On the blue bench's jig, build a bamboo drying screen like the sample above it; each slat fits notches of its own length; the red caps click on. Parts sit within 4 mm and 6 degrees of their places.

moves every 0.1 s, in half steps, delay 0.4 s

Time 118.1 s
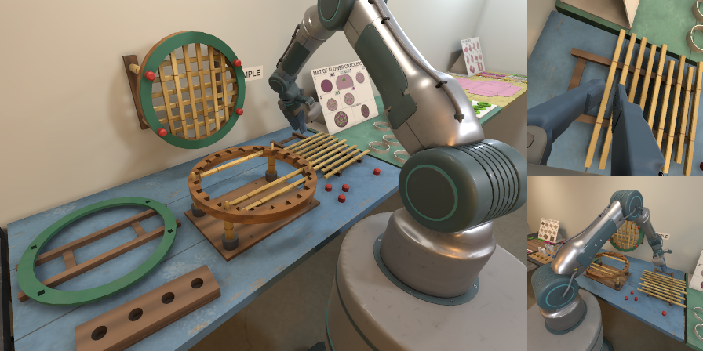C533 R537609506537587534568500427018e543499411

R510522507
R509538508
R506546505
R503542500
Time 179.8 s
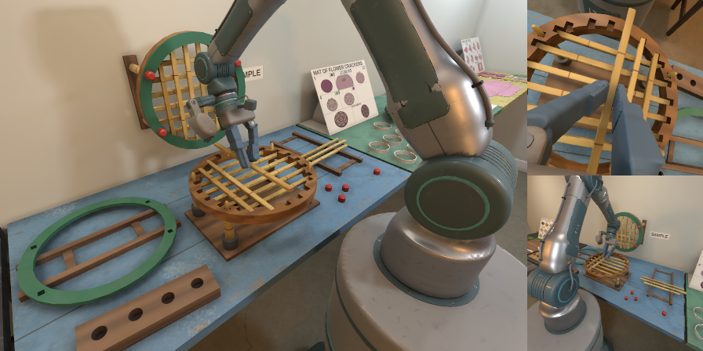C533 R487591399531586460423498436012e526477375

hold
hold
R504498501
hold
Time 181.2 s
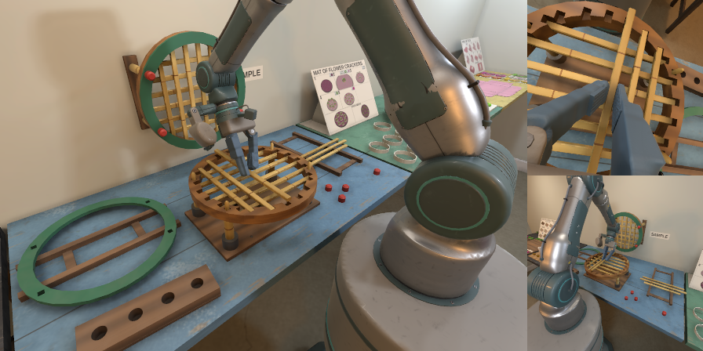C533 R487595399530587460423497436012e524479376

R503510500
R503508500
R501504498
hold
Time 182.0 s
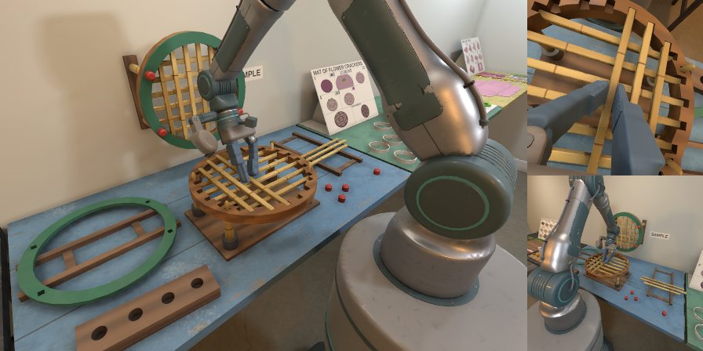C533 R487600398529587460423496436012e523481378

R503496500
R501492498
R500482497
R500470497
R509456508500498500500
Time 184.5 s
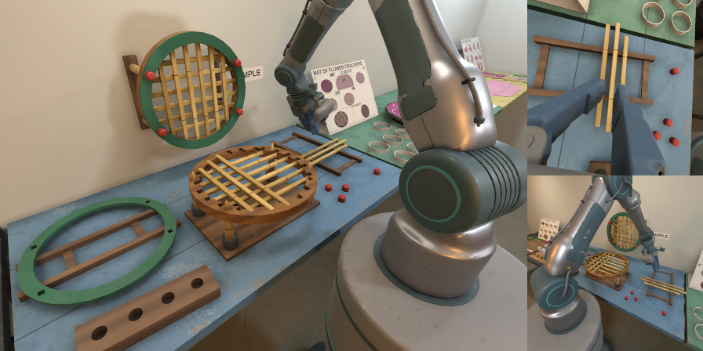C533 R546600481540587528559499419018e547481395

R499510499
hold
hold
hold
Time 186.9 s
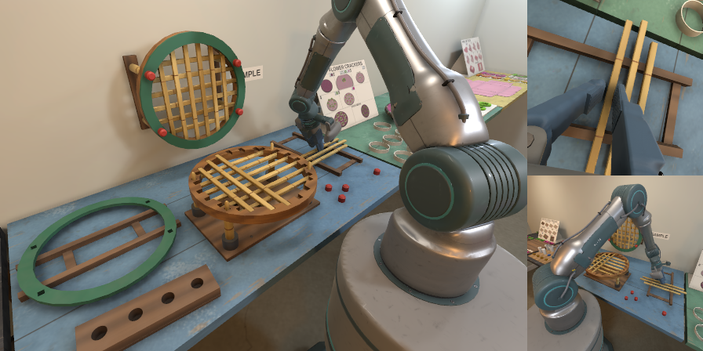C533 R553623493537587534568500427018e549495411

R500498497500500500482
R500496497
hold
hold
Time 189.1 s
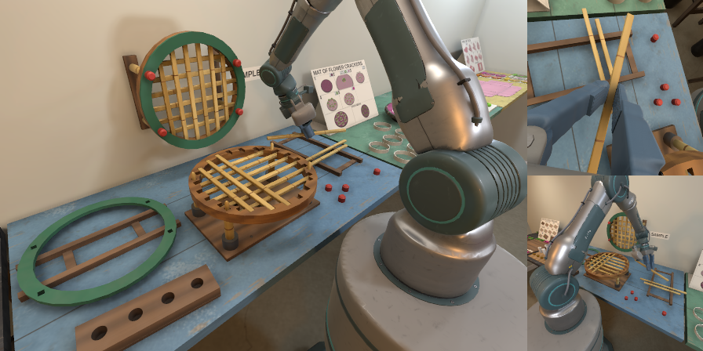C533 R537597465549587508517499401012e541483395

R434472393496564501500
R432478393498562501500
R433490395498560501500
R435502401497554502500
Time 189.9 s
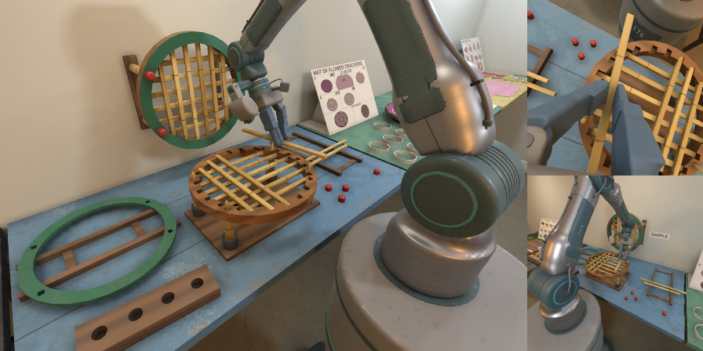C533 R509586421536587465433498426012e535477383

R501516498
hold
hold
hold
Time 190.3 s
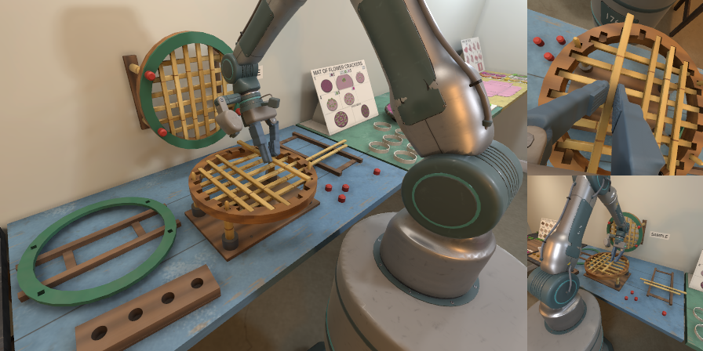C533 R502592411531586460423497436012e532477381

hold
hold
R503498500
hold
R503498500
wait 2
R503504497499500504500
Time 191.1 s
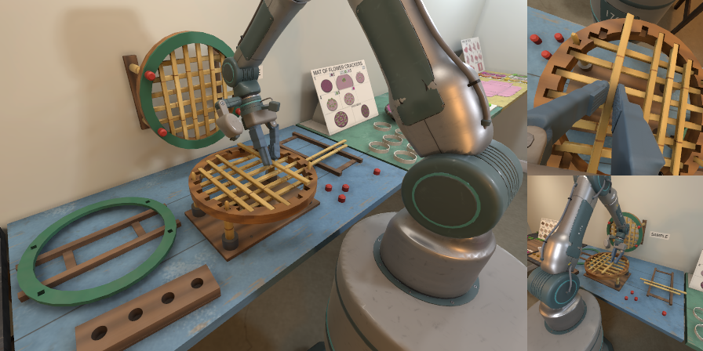C533 R502594411530586460423497436012e531478382

R503512497498500509500
R503512500
R503510500
R501508498
R501508498
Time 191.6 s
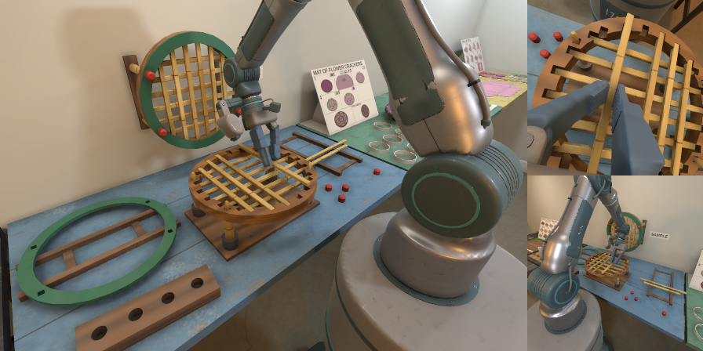C533 R502595411529587459423496436012e531478382

R501508498
R501508498
R501504498
hold
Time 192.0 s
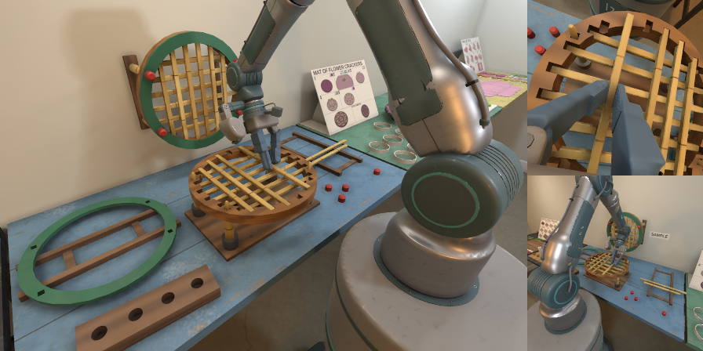C533 R502598411527587458423493436012e531479383

hold
R501498498499500502510
R501498498499500502503
hold
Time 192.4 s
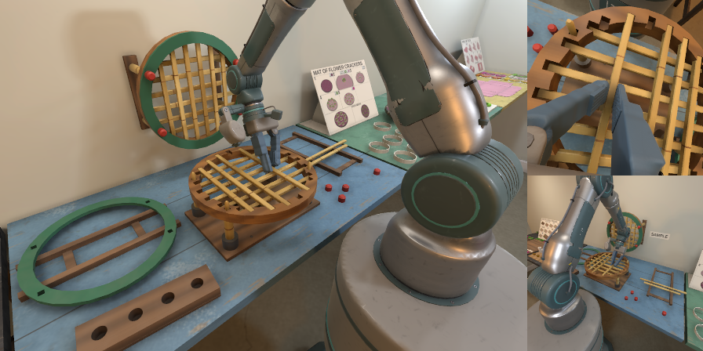C533 R502600411527587459423494436012e531480384

R501494499
R500490497
R500478497
R503464500500502500500
R512452511500504500500
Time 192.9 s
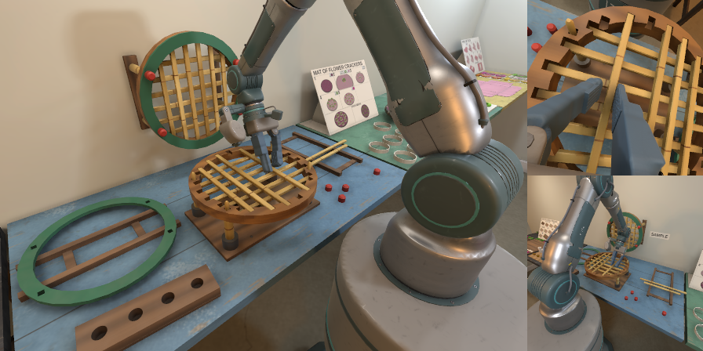C533 R502600411526587458423493436020e531480384

R526448525501510498500
R543456548501524498500
R558470568500538497500
R569486582500548497500
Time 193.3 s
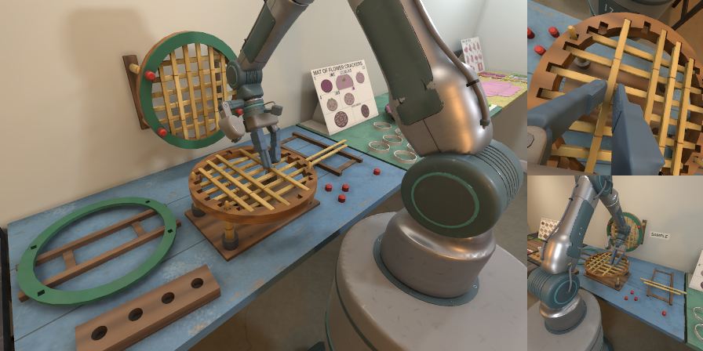C533 R502596411526587458423493437015e532478383

R572496586501554498503
R571504583501556498500
R570510584501556496500
R569516584501556496500
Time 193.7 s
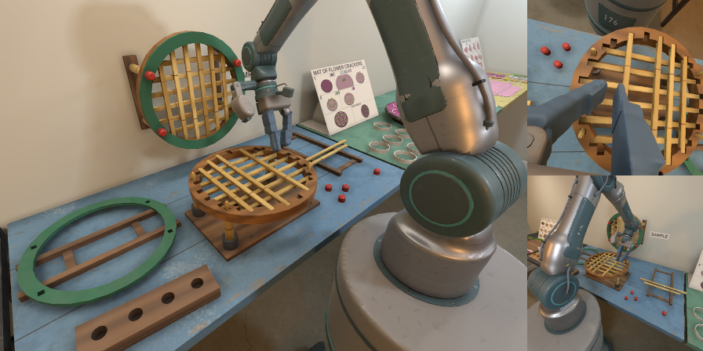C533 R510587421520587455413494451015e540476385

R569518585500556496500
R568520584500556496500
R567524583500556496500
R566528584501556496500
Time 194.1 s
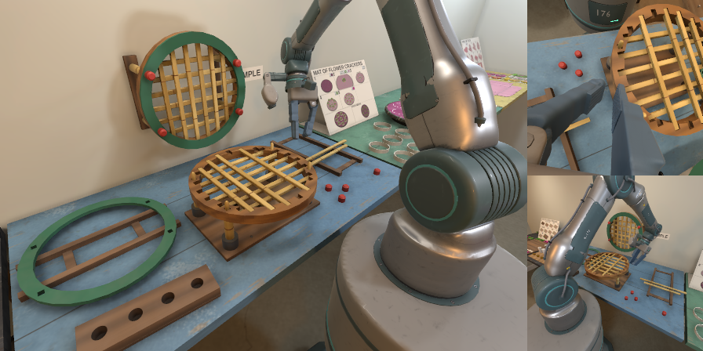C533 R524587437503587450401495485018e552480396

R566530583501556497500
R562536581501552497500
R560542576501548497500
R548546564500534497500
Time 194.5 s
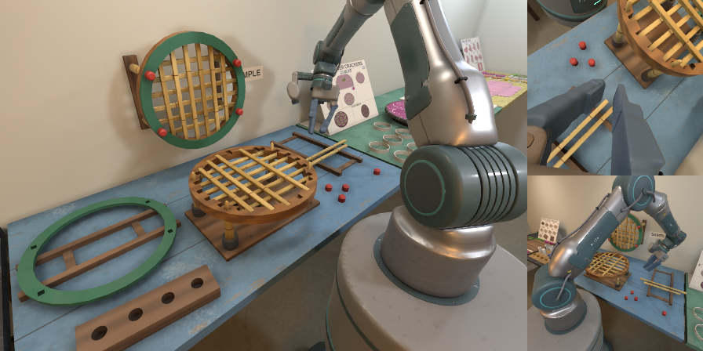C533 R540592459482586453406498533018e564489408

R539546549501520499500
R519540527
R505528507
R497512497501500499500
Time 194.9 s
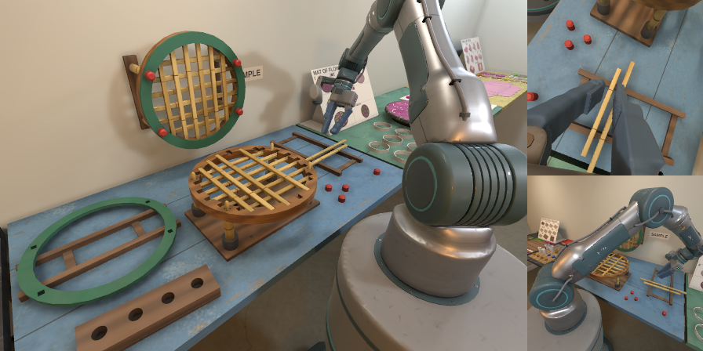C533 R555600477466586462425500567018e575500417

R498502496
hold
hold
hold
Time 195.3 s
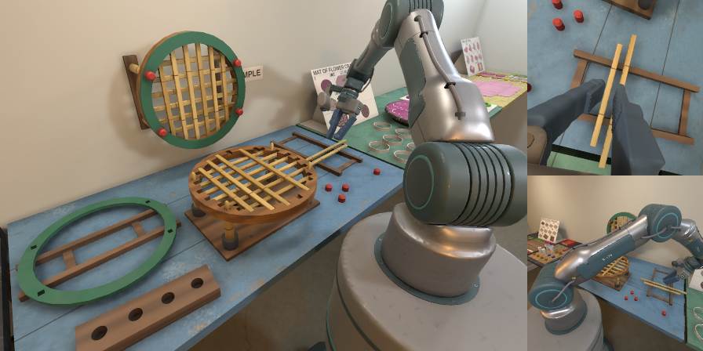C533 R560609484463586465432500573018e579509422

hold
R497496497
R496496496
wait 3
R495510493
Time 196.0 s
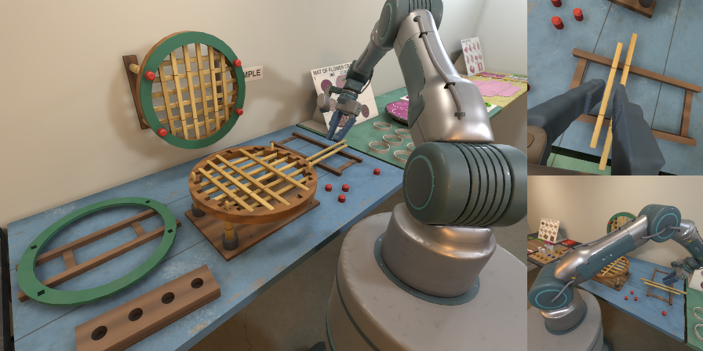C533 R560610484464587466432500573018e579509422

R491524489
R490540488
R494548492
R498540493
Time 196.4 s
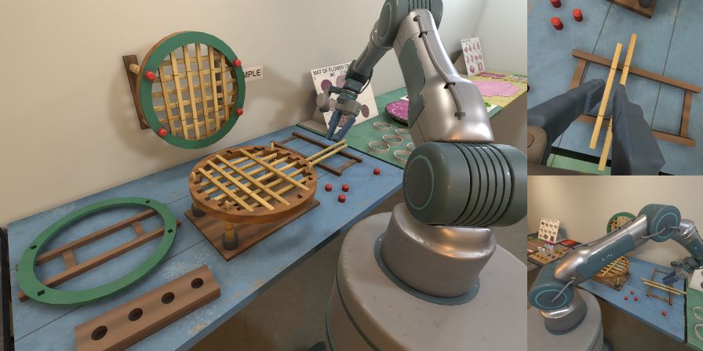C533 R560610484464587466432500573018e579508422

R501526496
R504514493
R507512490
R505512491
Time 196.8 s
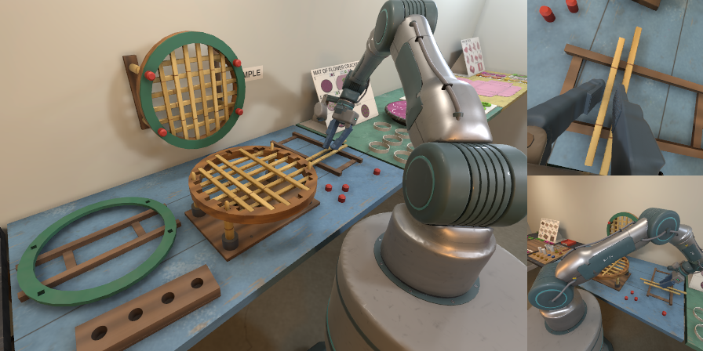C533 R558619482464586465432501573018e578511424

R501514496
R500510497
hold
hold
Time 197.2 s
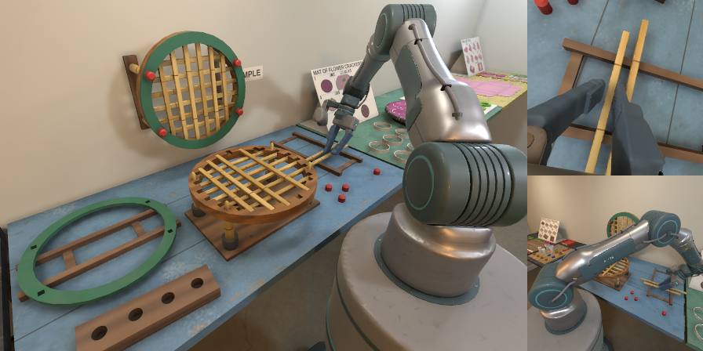C533 R559623481463587466432500573018e579513425

R499496499501502501482
R499496499
R500496497500500500500
hold
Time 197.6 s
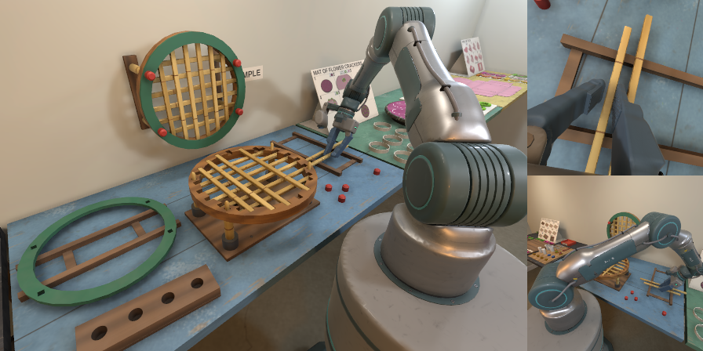C533 R559625481464587466432500573018e579514426

hold
hold
R500484497
R498468496
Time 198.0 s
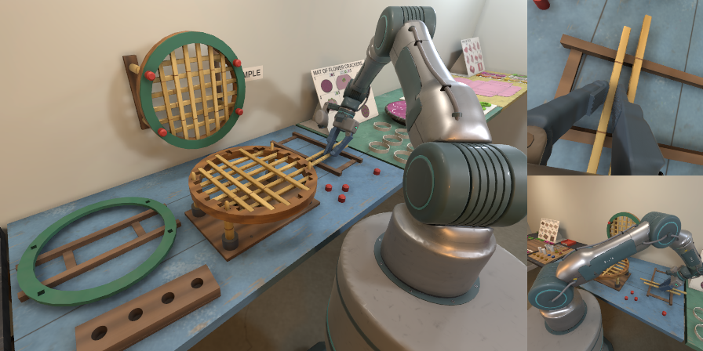C533 R559625481463586466432500574012e579514425

R495450493501496499500
R489436485500490500500
R479422470500476500500
R467416451500462500500
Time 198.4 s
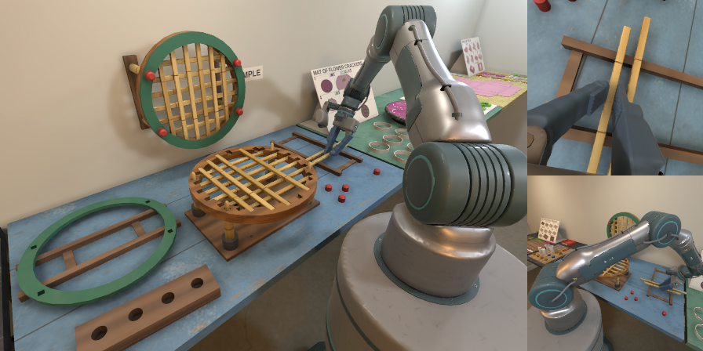C533 R559623481463586466432500574012e579514425

R453422437500450500500
R446432428498444501500
R441444421498442501500
R440452418499442503500
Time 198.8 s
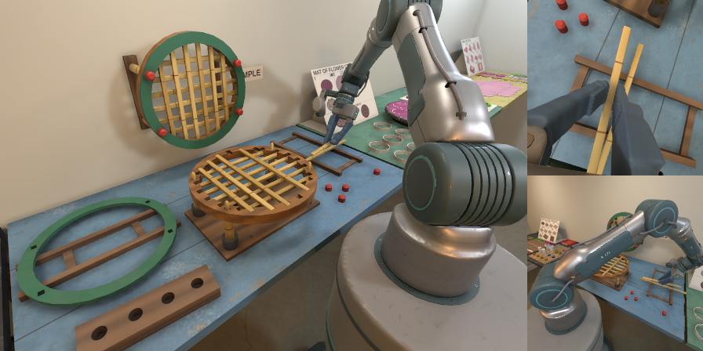C533 R556609477468587462424499565012e577505421

R438458416499442503500
R437462416498442500500
R435470415498442500500
R435474415498442502500
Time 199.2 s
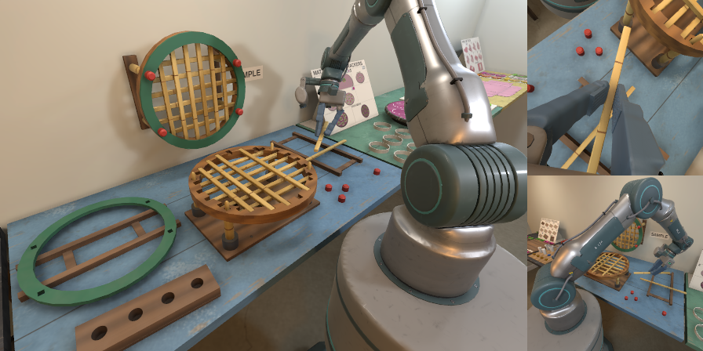C533 R544596462485587453404499528012e566493412

R434480415498442502500
R435486414500444502500
R433494416499448502500
R437500422497454501500
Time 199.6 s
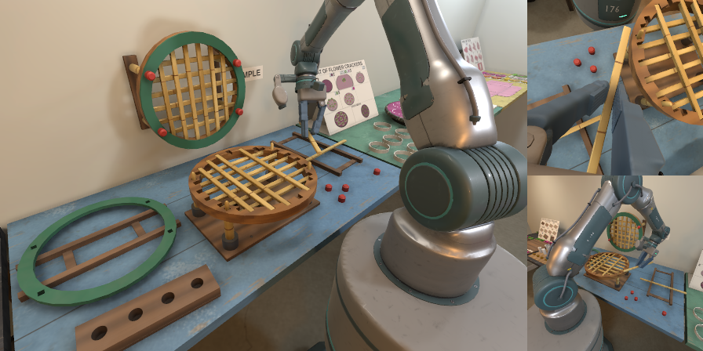C533 R531589444506587451401498485012e553483400

R449514437497468501500
R463526452499484502500
R483530474
R495526491
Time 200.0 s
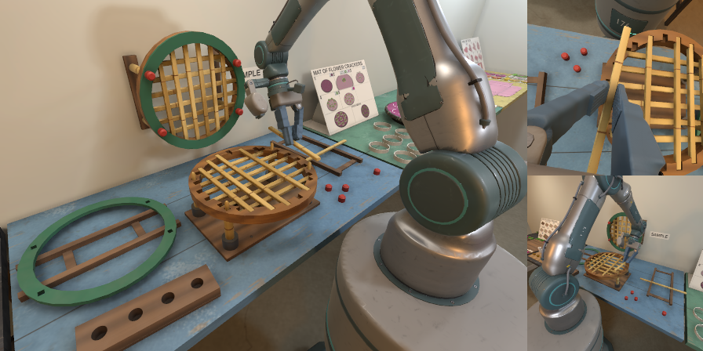C533 R518587428523587456414498450012e542477388

R500514500
hold
hold
hold
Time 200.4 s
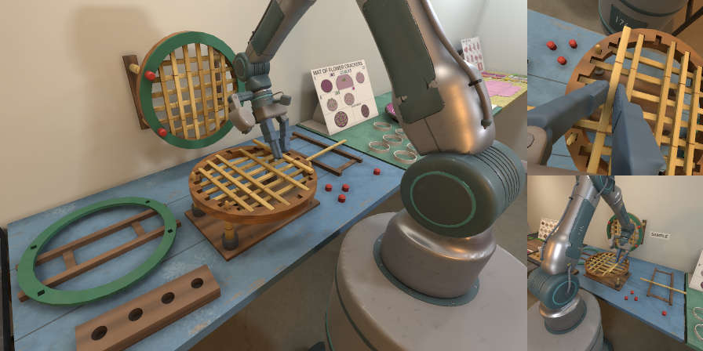C533 R509593417530586460423497437012e535477384

hold
R503498500
R504498501
hold
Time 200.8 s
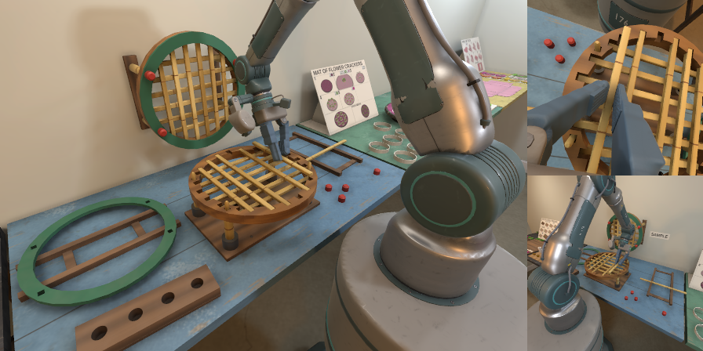C533 R509594417529587460422497437012e535478385

hold
hold
R501506498499498502500
R501512498497498503500
R503512500
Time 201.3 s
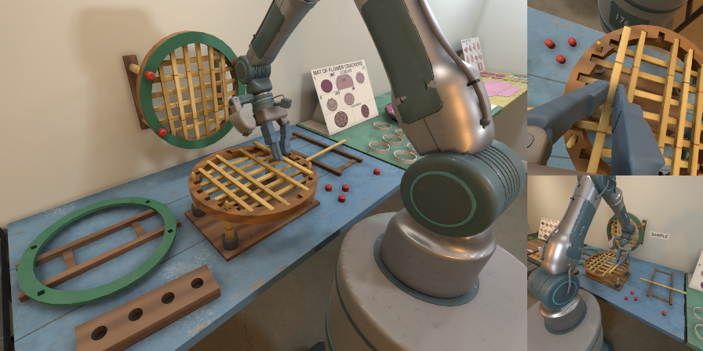C533 R510594418529587459422497437012e535478385

R503510500
R501508498
R500508497
R501508498
R501508498
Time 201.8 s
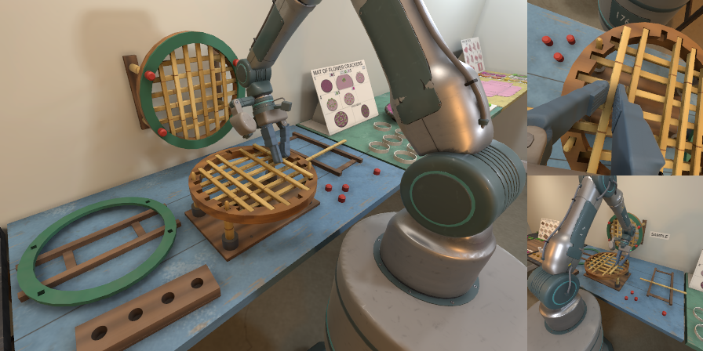C533 R510597418529586458423495436012e535479386

R501504498
hold
R501498498
hold
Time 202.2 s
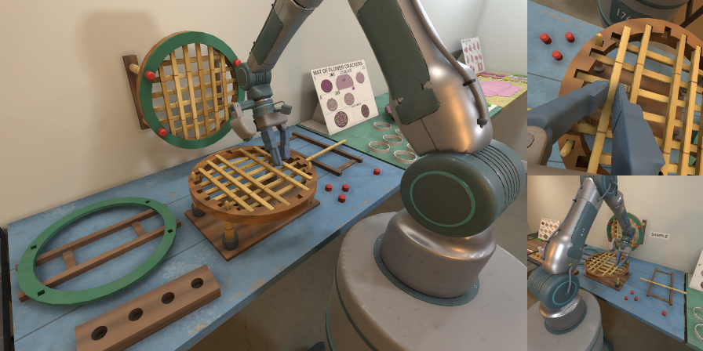C533 R510599418529586459423495436012e534480387

R501498498500500500510
R501498498500500500503
hold
R501494498
R500490497
R500478497
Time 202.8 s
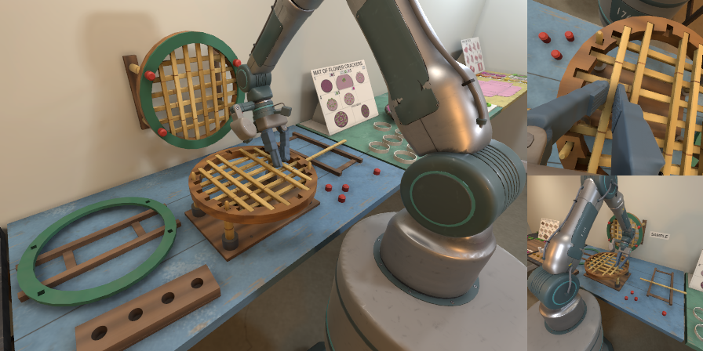C533 R510600418529586459423495436012e534480387

R503464500
R512450510500496500500
R522446527500488500500
R540456549500470500500
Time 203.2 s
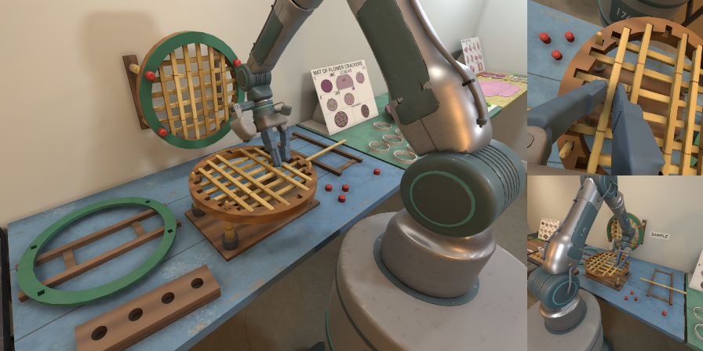C533 R510599418529586459423495436015e534480387

R553472566500456500500
R561488577501446499500
R563498578502442499503
R563504579502440499500
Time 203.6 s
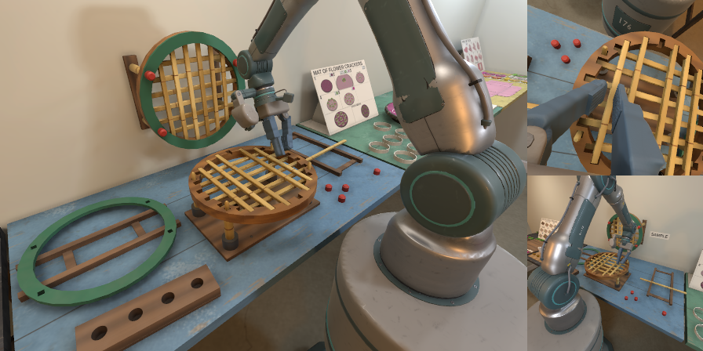C533 R511591419530587460425495435015e537477384

R562510579504440498500
R559514579504440499500
R557518579504440499500
R558522578504440500500
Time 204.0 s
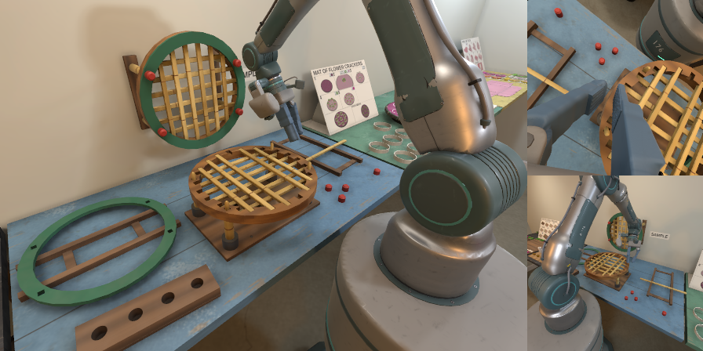C533 R524586436542587474455495411015e539477387

R557524577504440500500
R553526575502440500500
R552530576502440500500
R551536575504442501500
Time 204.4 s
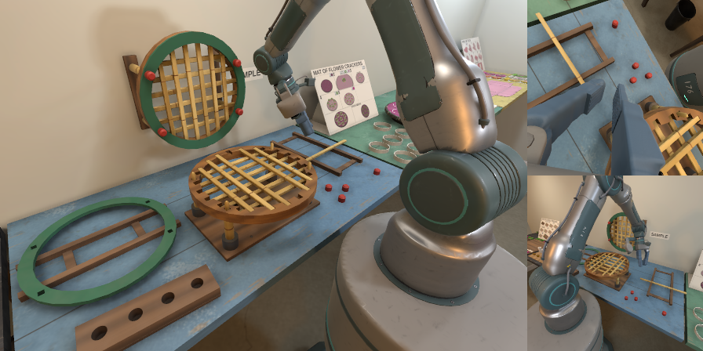C533 R535589451549587493492497400018e542478389

R550542570504444502500
R541548558503458502500
R532550545502474501500
R518542525503486500500
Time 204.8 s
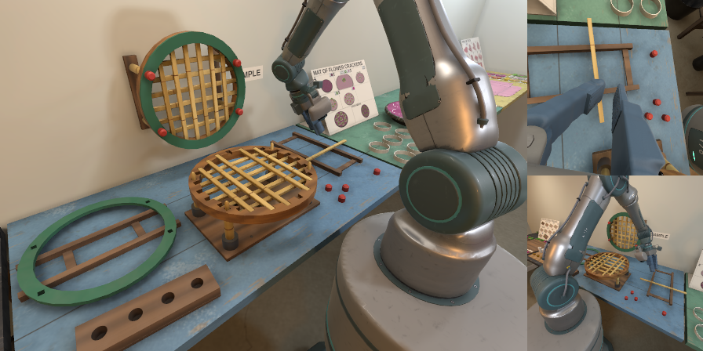C533 R548595471546587518540498408018e548478392

R508530507
R501514496
hold
hold
